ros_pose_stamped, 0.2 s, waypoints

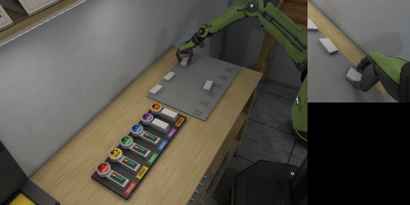R 626 -453 29, 0 -1 -100, 100 -9 0, 28, tips 15 25 124, 24 68 125, 6 68 125, -10 40 62. Base. Camera 449 797 918, 21 -69 -70, -97 -24 -5
pose: {position: {x: 0.6264, y: -0.4528, z: 0.0286}, orientation: {x: 0.739, y: 0.673, z: -0.002, w: 0.003}}
gripper: {position: 0.0277}
thumb: {thumb_x: 0.0154, thumb_y: 0.0254, thumb_z: 0.1239}
index: {index_x: 0.0239, index_y: 0.0683, index_z: 0.1248}
middle: {middle_x: 0.0056, middle_y: 0.0679, middle_z: 0.1251}
ring: {ring_x: -0.0099, ring_y: 0.0404, ring_z: 0.0621}
base: {forward: 0.0000, left: 0.0000, turn_left: 0.000}

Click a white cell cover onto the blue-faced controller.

pose: {position: {x: 0.6268, y: -0.4577, z: 0.0886}, orientation: {x: 0.708, y: 0.706, z: 0.018, w: -0.005}}
gripper: {position: 0.0134}
thumb: {thumb_x: 0.0193, thumb_y: 0.0628, thumb_z: 0.1090}
index: {index_x: 0.0217, index_y: 0.0493, index_z: 0.1190}
middle: {middle_x: 0.0051, middle_y: 0.0480, middle_z: 0.1172}
ring: {ring_x: -0.0099, ring_y: 0.0415, ring_z: 0.0581}
